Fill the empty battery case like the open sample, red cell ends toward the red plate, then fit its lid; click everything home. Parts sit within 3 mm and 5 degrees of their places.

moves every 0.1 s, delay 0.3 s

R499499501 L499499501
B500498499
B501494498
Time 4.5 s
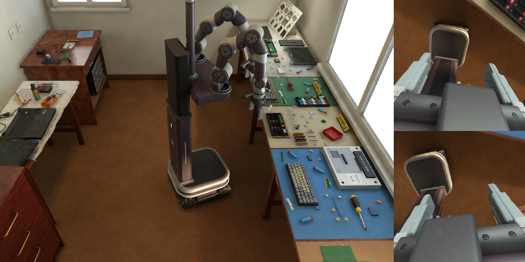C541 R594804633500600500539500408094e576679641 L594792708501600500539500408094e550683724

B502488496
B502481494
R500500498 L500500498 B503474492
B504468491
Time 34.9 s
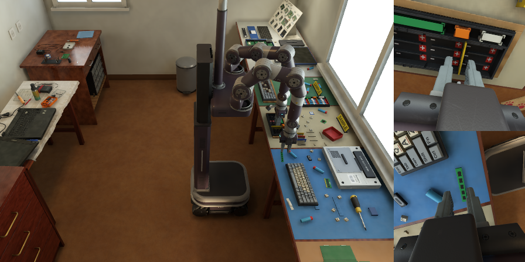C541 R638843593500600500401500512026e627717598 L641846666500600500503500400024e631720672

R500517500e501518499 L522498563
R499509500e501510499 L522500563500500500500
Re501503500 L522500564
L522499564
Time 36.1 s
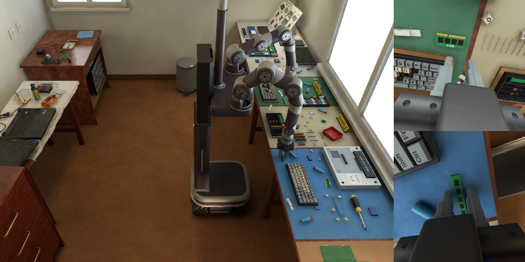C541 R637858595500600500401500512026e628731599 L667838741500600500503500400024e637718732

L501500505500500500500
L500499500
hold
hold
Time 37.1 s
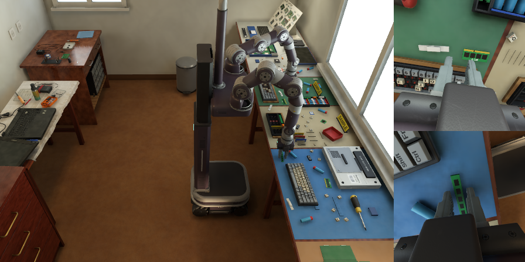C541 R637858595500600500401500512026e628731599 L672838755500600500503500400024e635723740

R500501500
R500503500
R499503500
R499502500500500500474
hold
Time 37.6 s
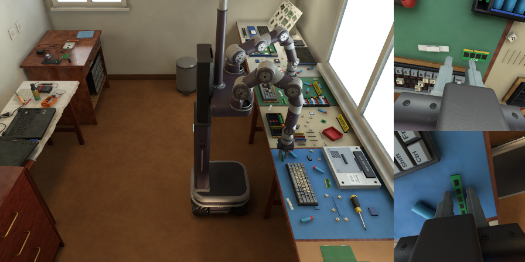C541 R638858595500600500401500512026e628731599 L672838755500600500503500400024e635723740

hold
hold
R500498499
R499491499e504491499 Le500501500
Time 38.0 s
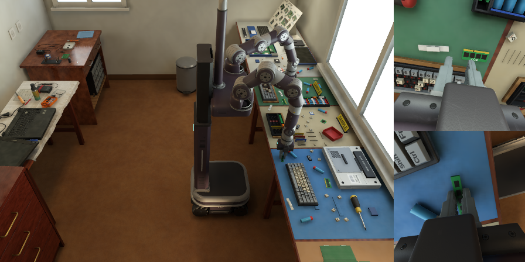C541 R638859595500600500401500512013e628732599 L672838755500600500503500400024e635723740

R499481500e503481500 Le500501500
R500465504e495467505 Le500501500
R501454510500499500500e484459513
R503458527500498500500
R505470545500498501500
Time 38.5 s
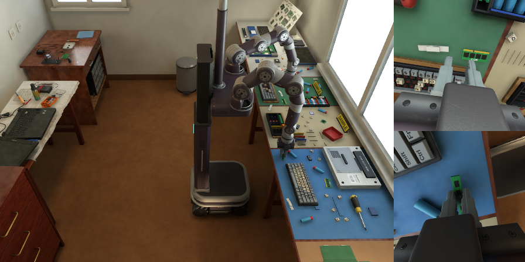C541 R638854595500600500401500512013e629729598 L672838755500600500503500400024e635723740

R508484556501497501500
R509493560501497500500
R509498562501497500500
R508500562501497500500
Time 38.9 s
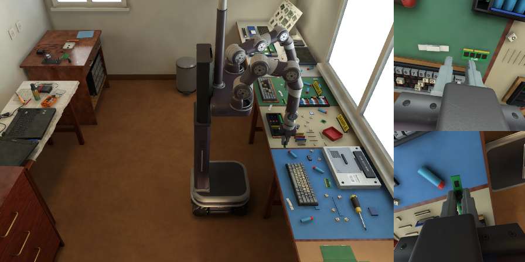C541 R640838608500600499400500509013e624713609 L672838755500600500503500400024e635723740

R508500562501497500500
R508500562501498500500
R509500562501498500500
R509500563502497500500
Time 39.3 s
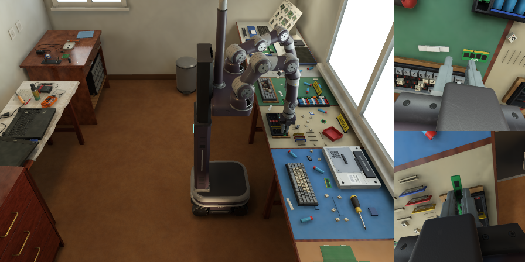C541 R644837634500600499400500505013e625713628 L672838755500600500503500400024e636723740

R509502562502497500500
R508506561502497500500
R507515555501497500500
R506524546
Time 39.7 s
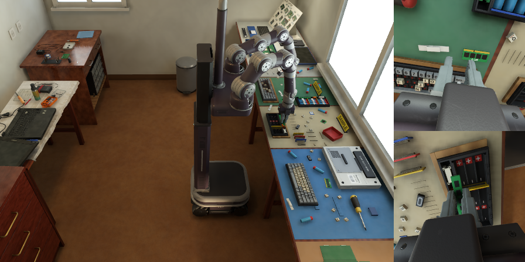C541 R649838660500600499400500501013e623716645 L672838755500600500503500400024e635723740

R504526528501499500500
R501521512
R499511503
R499503501
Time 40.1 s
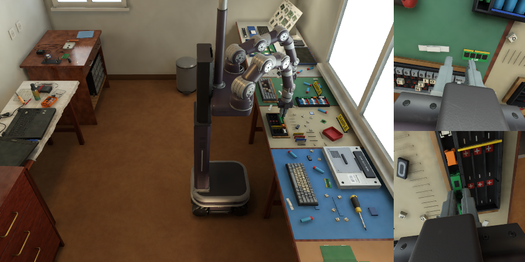C541 R652845681500600499400500498013e622727658 L672838755500600500503500400024e635723740

R499500500
hold
R499500499
R500504498
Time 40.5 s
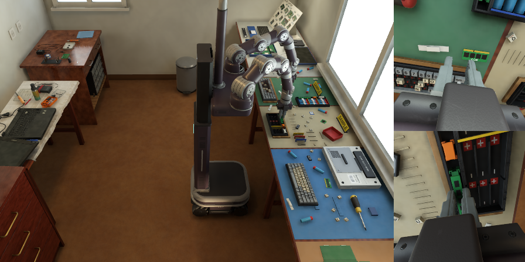C541 R652849683500600500400500498013e622733660 L672838755500600500503500400024e635723740

R500508498501499500500
R500509499
R500508499
R500508499500500499500
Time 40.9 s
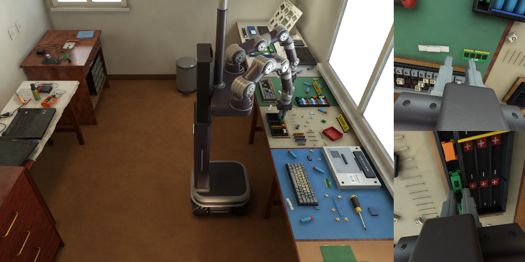C541 R652851683500600500400500498013e622734661 L672838755500600500503500400024e635723740

R499508499
R498510499
R499512499
hold
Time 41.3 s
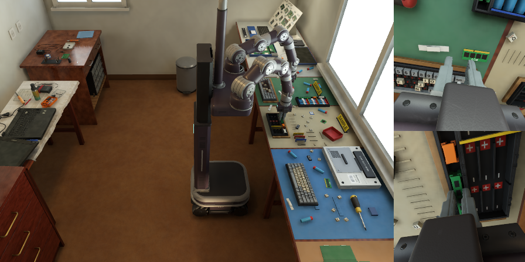C541 R653854683500600500400500497013e623737661 L672838755500600500503500400024e635723740

hold
R499507499
R498503499
R498501499
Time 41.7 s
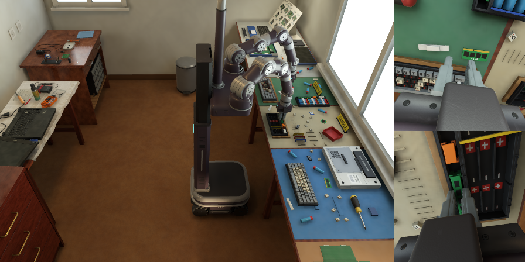C541 R653854683500600500400500497013e623738661 L672838755500600500503500400024e636724740

R499500499500500500510
R499499499501500500507
R498500499
hold
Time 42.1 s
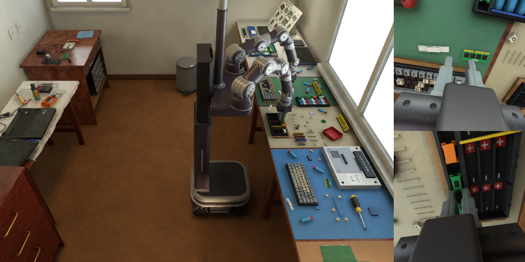C541 R653854683500600500400500497013e623737661 L672838755500600500503500400024e636724740

hold
hold
R498491499500500500511
R499480496 L499499497
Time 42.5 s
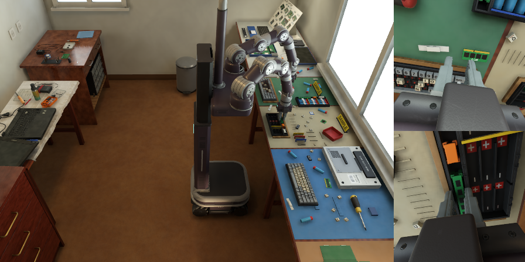C541 R653854683500600500400500497020e623737661 L672838755500600500503500400024e635723740

R504467486500498500500 L499499489
R508462472500495500500 L500498477
R513471456500491500500 L501498459
R517484444499489500500 L500499444
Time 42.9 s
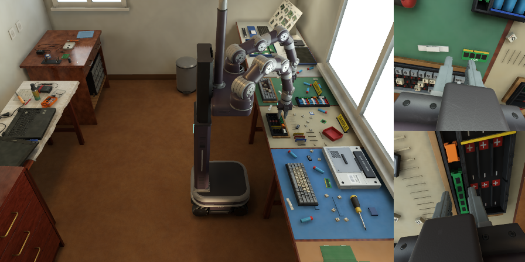C541 R653848682500600500400500496031e622733660 L672838754500600500503500400024e636723740

R519494438499488500500 L501499436
R519497437499488500500 L501499434
R518499437499487500500 L500499433
R518500438499487500500 L500499433
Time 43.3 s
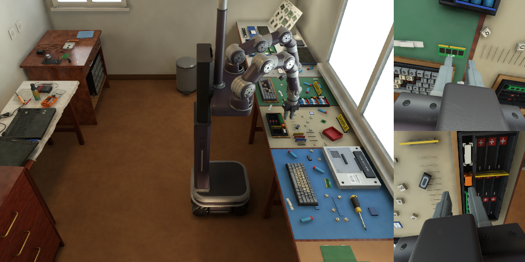C541 R659838663500600501401500483031e625721649 L673838736500600500503500400024e638721730

R518500438499488500500 L500499433500500500500
R519499437499488499500 L501499432
R519499437499488499500 L501499432
R519499437499487500500 L501499432
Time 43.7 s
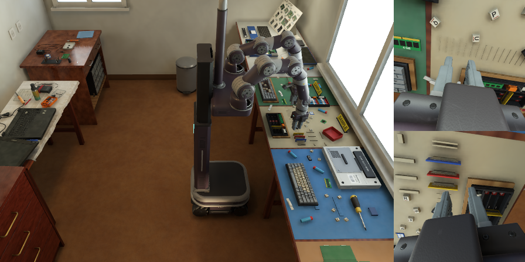C541 R666838637500600501406500465031e631720632 L673838708500600500503500400024e640719711

R519500438499487500500 L501500433
R519500438499488499500 L502501434
R519500438499488499500 L502503435
R519499438499488500500 L501505439
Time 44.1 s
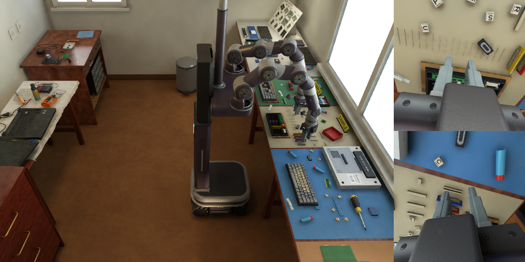C541 R674838611499600501414500449031e635722615 L674838679500600501503501400024e639721691

R518499440499488500500 L500508455
R517499445499489499500 L500510473
R513499458499491499500 L500507488
R508499472499494499500
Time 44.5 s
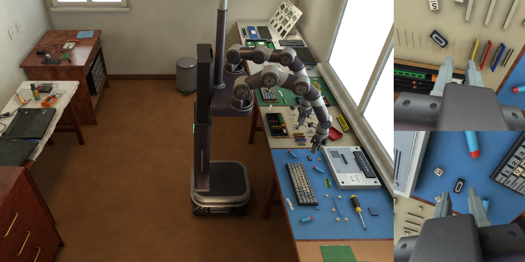C541 R682838585500600501424500435031e637727599 L675840653500600501503501400024e635728675

R503499486
R501498496499499500500
hold
R499499501
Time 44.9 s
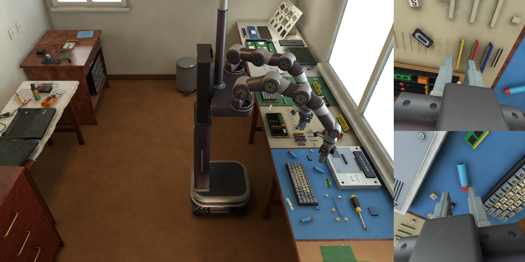C541 R687838569500600501432501427031e638735589 L675842648500600500503500400024e634734671

hold
hold
R499498502
L499499502
hold
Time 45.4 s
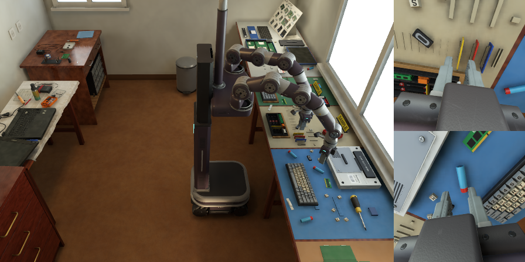C541 R687838568500600500432500426031e638735589 L675842648500600500503500400024e634734671

hold
R498499501
hold
L498502500
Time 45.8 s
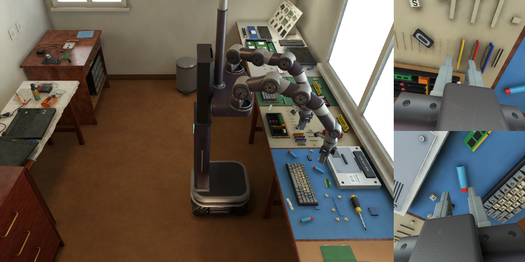C541 R687838569500600500432500426031e638735589 L675842648500600500503500400024e634733671

L496506499
L495512499
L496518499
L498519500
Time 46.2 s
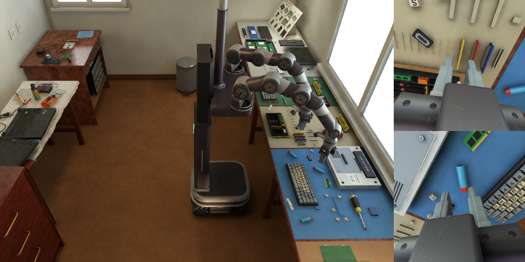C541 R687838569500600500432500426031e638735589 L675843648500600500503500400024e634734671

L499515501
L499509501
L499504501
hold
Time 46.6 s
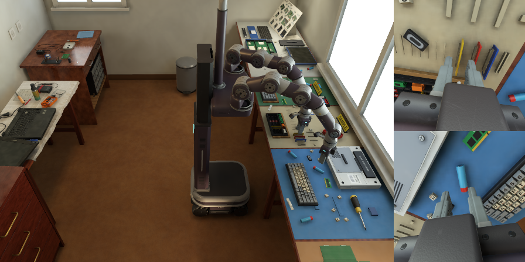C541 R687838569500600500432500426031e638735589 L674850647500600500503500400024e634740670

hold
L499502501
L499505501
L499504501
L499501501500500499475
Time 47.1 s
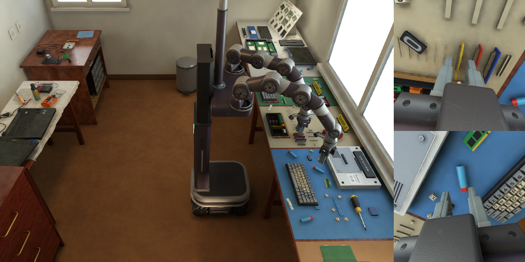C541 R687838569500600500432500426031e638735589 L674852647500600500503500400024e634742670

L499500501
L499499501500500500500
hold
L499498501
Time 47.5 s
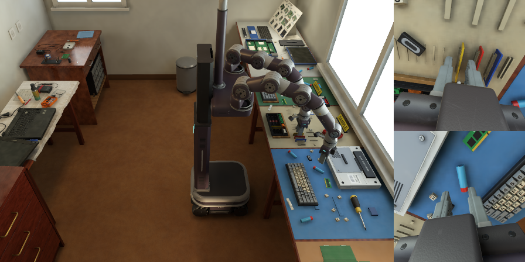C541 R687838569500600500432500426031e638735589 L674854647500600500503500400024e634744670

L499492501
L499482501
L497467503
L492456508
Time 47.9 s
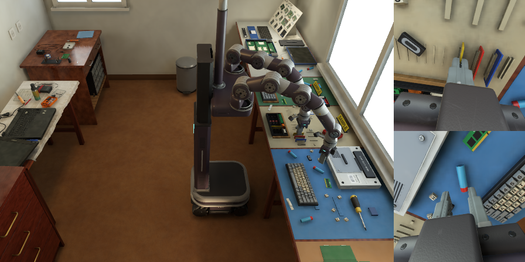C541 R687838569500600500432500426031e638735589 L674854647500600500503500400002e634744670

L480459520
L467471532
L459485539
L456494542
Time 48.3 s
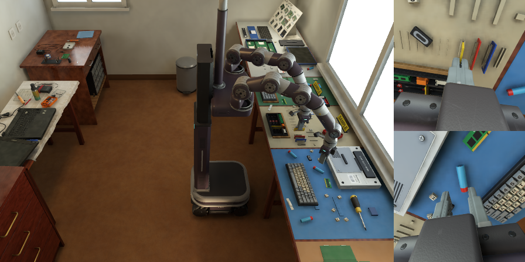C541 R687838569500600500432500426031e638735589 L673842648501600500503500400002e633731671

L456500543
L456504542
L460513539
L466520533
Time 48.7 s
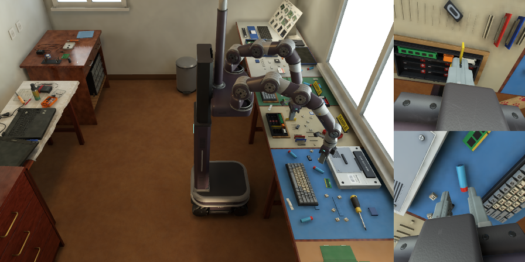C541 R687838569500600500432500426031e638735589 L658834663501600500503500400002e631714677

L478520521
L489516509
L496510503
L498505502
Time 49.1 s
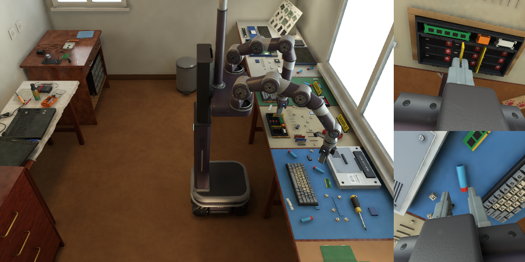C541 R687838569500600500432500426031e638735589 L642840679500600500503500400002e632713683

hold
hold
hold
L499501500
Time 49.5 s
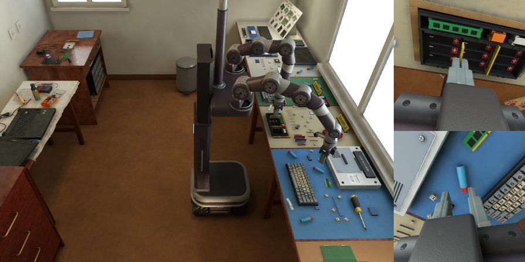C541 R687838569500600500432500426031e638735589 L639845681500600500503500400002e634718684

L499503500
L499505501
L499505501
L499505501
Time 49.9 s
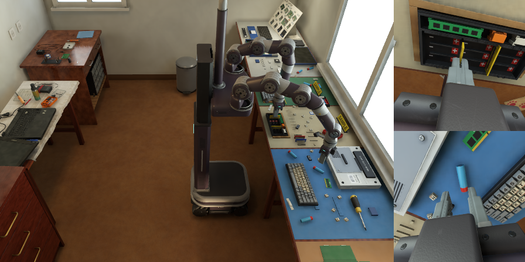C541 R687838569500600500432500426031e638735589 L639845681500600500503500400002e634718684

L499505501
L499504501
L499502501
L499502501
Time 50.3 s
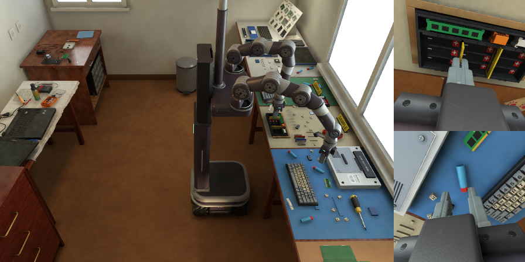C541 R687838569500600500432500426031e638735589 L639848681500600500503500400002e635721683

L499503501
L499504501
L499504501
L499505501
